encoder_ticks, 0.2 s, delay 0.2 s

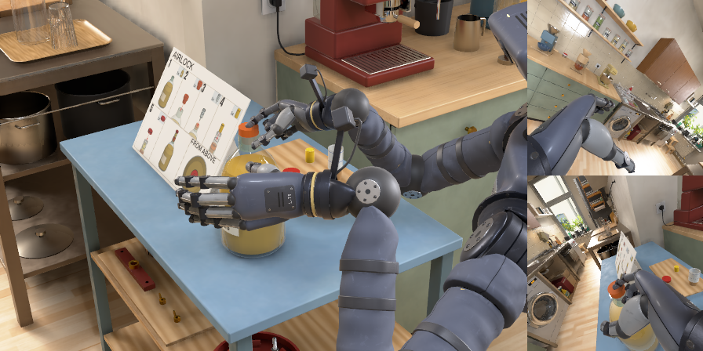R joints 50 15 -35 118 -5 -105 110, 609 -117 1069, 73 42 -54, 50 -87 0, 42, tips 15 8 124, 21 87 126, 6 44 74, -10 40 66, -22 39 60. L joints 35 61 20 141 45 -91 114, 451 351 1247, 87 -45 -21, -48 -87 -11, 96, tips 15 12 123, 21 -106 124, 4 -106 125, -13 -107 122, -28 -104 102. Torso joints 623. Base. Camera -15 1232 1799, 36 -80 -49, -92 -40 -3
2613,2223,1655,3394,1996,858,3302,42,15,8,124,21,87,126,6,44,74,-10,40,66,-22,39,60,2443,2741,2272,3657,2564,1008,3348,96,15,12,123,21,-106,124,4,-106,125,-13,-107,122,-28,-104,102,623,0,0,2048

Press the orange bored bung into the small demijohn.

2657,2199,1690,3382,2042,801,3272,41,15,9,124,8,83,125,6,44,74,-10,40,66,-21,39,60,2447,2743,2273,3656,2568,1006,3349,96,15,12,123,21,-106,124,4,-106,125,-13,-107,122,-28,-104,102,623,0,0,2048
